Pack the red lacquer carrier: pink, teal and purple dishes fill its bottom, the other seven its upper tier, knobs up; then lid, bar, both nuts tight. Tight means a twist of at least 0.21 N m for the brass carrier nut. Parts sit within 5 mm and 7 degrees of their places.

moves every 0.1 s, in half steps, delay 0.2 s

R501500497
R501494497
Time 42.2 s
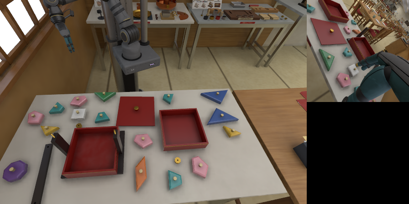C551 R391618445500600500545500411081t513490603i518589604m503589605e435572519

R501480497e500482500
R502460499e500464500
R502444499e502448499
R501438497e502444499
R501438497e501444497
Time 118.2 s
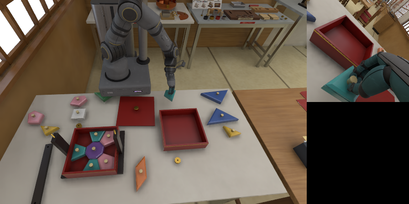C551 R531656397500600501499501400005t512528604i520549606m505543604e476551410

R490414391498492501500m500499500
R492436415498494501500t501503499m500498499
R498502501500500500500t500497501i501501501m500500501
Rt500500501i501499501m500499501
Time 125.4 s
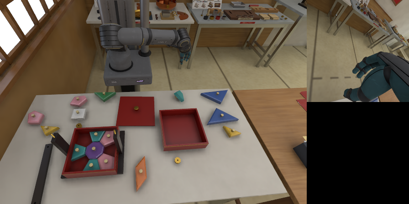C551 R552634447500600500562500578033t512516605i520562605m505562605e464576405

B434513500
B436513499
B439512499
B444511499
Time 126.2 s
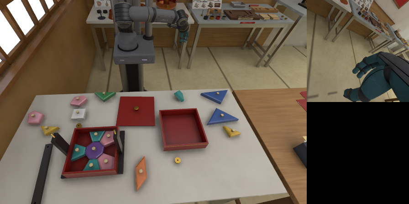C551 R557634500500600500562500578033t512516605i520562605m505562605e469576456

B489502500
hold
hold
hold
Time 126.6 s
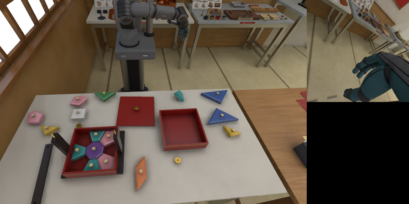C551 R557634508500600500562500578033t512516605i520562605m505562605e469576462

hold
hold
hold
R502500483508510502500t500497500i500503501m500503500
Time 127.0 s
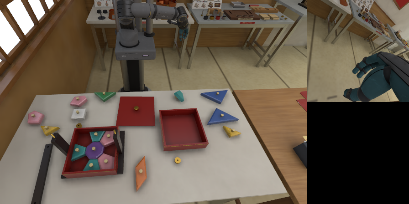C551 R557634508500600500562500578033t512516605i520562605m505562605e469576462

R506500465517524506500t500492500i500509501m500509500
R509502438530542513500t500486500i500514500m500513500
R510502419539556517500t500483500i500516500m500516500
R504506404543568520500t500485500i500514500m500514500
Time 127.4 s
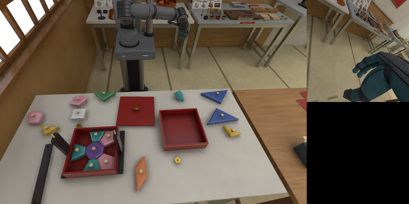C551 R558634505498600505568498573044t512512605i520568606m505568605e468578460

R496510397543574520500
R487514393541578521500
R480516392540580519500
R473520392537582518500
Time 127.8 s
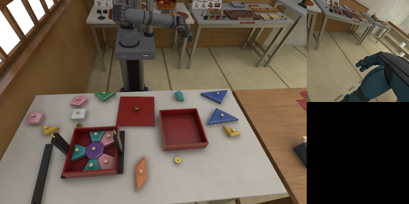C551 R559635493494596528588493546076t512495605i520584606m506583606e463581459

R466522393534582516500
R462526393528584514500
R458528395525586512500
R452532396523588508500
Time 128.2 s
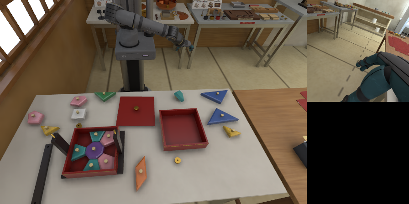C551 R555638476502587549600498500077t512494605i520584606m506584605e453580460

R450536397518588504500
R448540401513590499500
R450544404510590497500
R450548409504590491500
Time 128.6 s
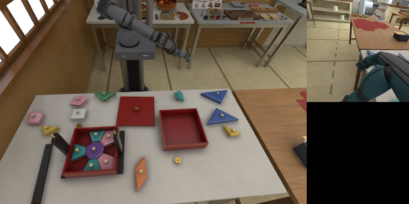C551 R548644457527580554585507447077t512494605i520584606m506584605e444573466

R452552412499590487500
R456558419492588482500
R459564425485586476500e538508482
R465570432477582471500e536548453
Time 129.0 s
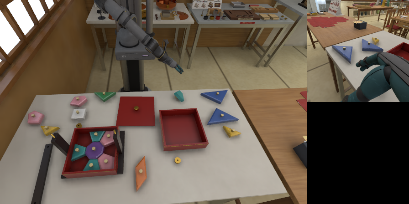C551 R541652441555576535548506413077t512494605i520584606m506584605e445568470

R471574438473578467500e532590430
R480576452468568467500
R489574463467558468500
R497562479472542474500
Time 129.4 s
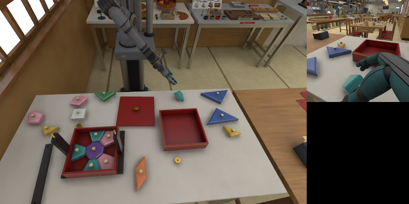C551 R537663428575566496503490401077t512494605i520584606m506584605e449580461

R501546490478528480500
R503528496486516487500
hold
hold
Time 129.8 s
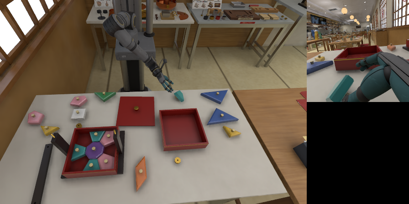C551 R536672423580552469478477405077t512494605i520584606m506584605e454597453

hold
hold
hold
hold
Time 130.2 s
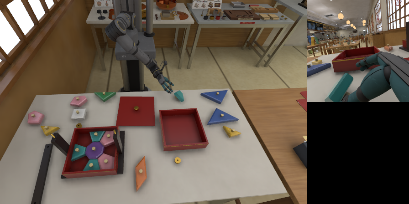C551 R536673423580550466476475406077t512494605i520584606m506584605e454599453

hold
R498500501
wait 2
R515510494
R530522488
R543532483
R549536482500502500500
R545534482
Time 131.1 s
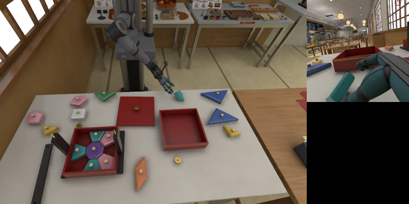C551 R539675422580550466476475406077t512494605i520584606m506584605e458602452

R538528486
R524518489
hold
R504502498
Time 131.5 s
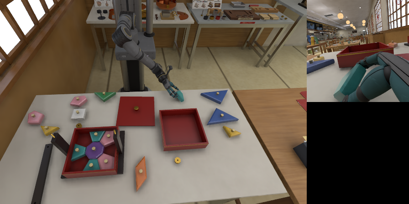C551 R547681419580550465475475406077t512494605i520584606m506584605e463608451

hold
Ri500500499
hold
Rt500504500i500503499m500495500
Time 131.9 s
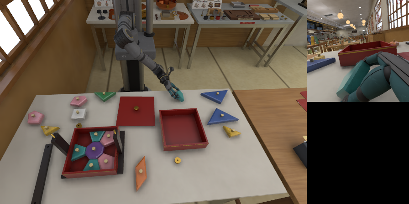C551 R548681419580550465475475406078t512494605i520584606m506584605e464608451

hold
Rt500504500
Rt500503500m500495500
Rt500504500m500495500
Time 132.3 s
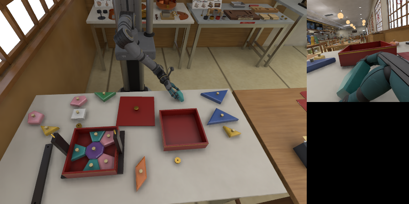C551 R548681419580550465475475406073t513498605i520587605m505580605e464608451

Rm500495500
Rt500503500m500495500
Rt500503500m500495500
Rt500503500m500495500
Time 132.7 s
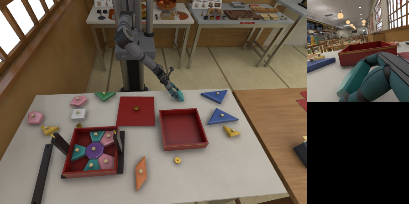C551 R548681419580550465475475406066t513502605i520587605m505575605e464608451

Rt500503500m500495500
Rt500500499m500501500
Rt500504500i499496501m500498499
Rt500509500i499493502m500495499
Rt501513500i499492502m500492499
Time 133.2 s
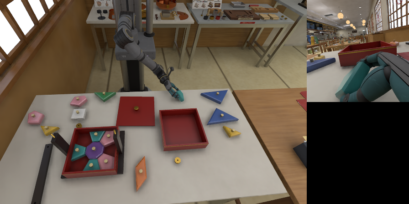C551 R548681419580550465475475406063t513504604i520587605m506572606e464608451

Ri500494501
Rt500512499i500495500m500491498
Rm500490499
Rm500489498
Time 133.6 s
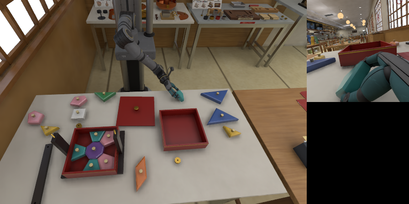C551 R548681419580550465475475406056t513507605i519579607m506572605e464608451

Ri500499500
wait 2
Rt500519498i500495500m500485497
Rt500520498m499484497
Rt500521497i500495500m499483497
hold
Rt500521497
hold
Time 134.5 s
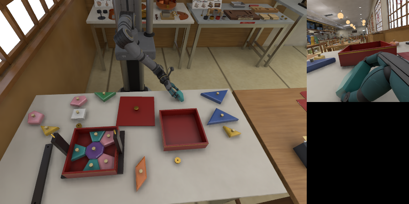C551 R548681419580550465475475406052t513508605i519573607m505571605e464608451

Rm500483496
hold
R500488500
R497468499502498499500
R496442493509488504500
R492422486522476511500
R490420482530462525500
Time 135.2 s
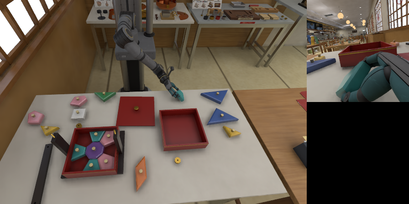C551 R548679419580550466475476406052t513508605i519573607m505571605e462604452

R489434483530454538500
R490452485523452551500
R490468485514454559500
R493478488505458563500
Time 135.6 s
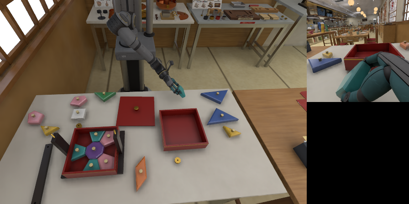C551 R547669417577562487494487401052t513508605i519573607m505571605e457588456

R496482489497460565500
R499486489490464569500
R500488491486466569500
R502486492480470568500
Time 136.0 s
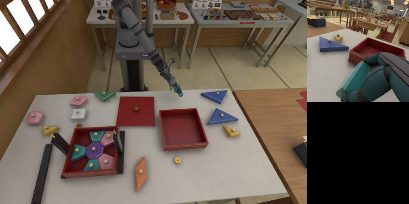C551 R544666415547588508525496403052t513508605i519573607m505571605e472569468

R502486492475474566500
R502488492469476565500
R501494493466476567500
R501498493461478567500
